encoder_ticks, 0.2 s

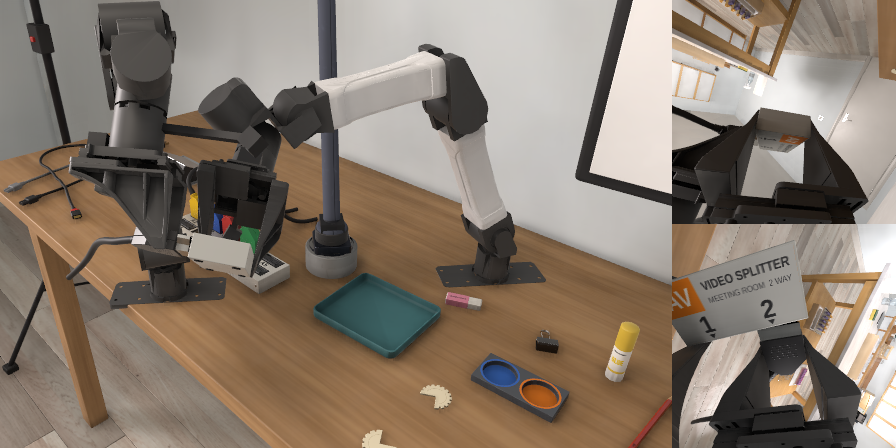R joints 15 -14 88 69 106 103, 382 -222 296, 63 -12 -76, 77 -3 64, 46. L joints 74 24 76 25 147 42, 322 -164 225, 93 -21 -31, 15 97 -19, 60. Camera 925 -101 618, -86 10 -49, 11 99 1
2215,1885,3046,2836,3255,3225,46,2892,2321,2914,2331,3717,2525,60

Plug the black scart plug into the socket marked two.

2228,1896,3037,2849,3273,3239,36,2893,2321,2914,2333,3717,2526,50
